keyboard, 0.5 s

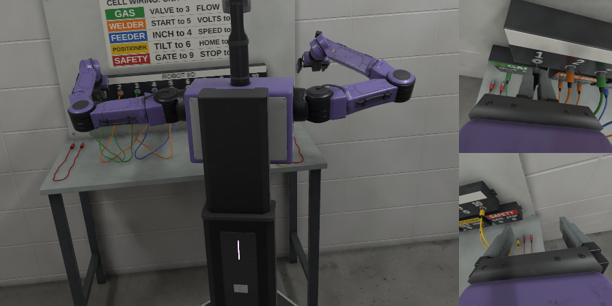R 306 520 1978, -7 59 81, 100 0 8, 94. L -587 598 2024, -6 71 71, 100 -1 9, 14. Base. Camera 1628, -2 41 91, 100 6 0

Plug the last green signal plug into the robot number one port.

L> r1 w8 k1 q1 j1 x14
